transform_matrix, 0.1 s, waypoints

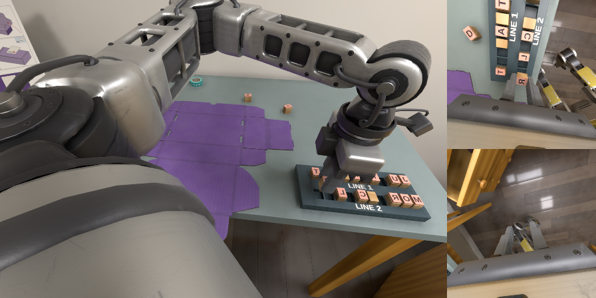R 271 -370 113, 0 0 -100, -68 -74 0, 34. L 379 136 67, 0 0 -100, -73 -68 0, 21. Base. Head 54 46. Camera 87 66 386, 41 57 -72, 81 -58 0
right matrix: 0.735 -0.678 -0.002 0.271 -0.678 -0.735 -0.002 -0.370 0.000 0.003 -1.000 0.113; gripper: 0.034
left matrix: 0.678 -0.735 -0.002 0.379 -0.735 -0.678 -0.002 0.136 0.000 0.003 -1.000 0.067; gripper: 0.021
base: 0.000 0.000 0.000
head: 0.947 0.799

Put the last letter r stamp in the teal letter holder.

right matrix: 0.734 -0.679 0.002 0.271 -0.679 -0.734 0.000 -0.370 0.001 -0.001 -1.000 0.113
left matrix: 0.734 -0.679 -0.002 0.379 -0.679 -0.734 -0.002 0.136 0.000 0.003 -1.000 0.064; gripper: 0.000
head: 0.935 0.800
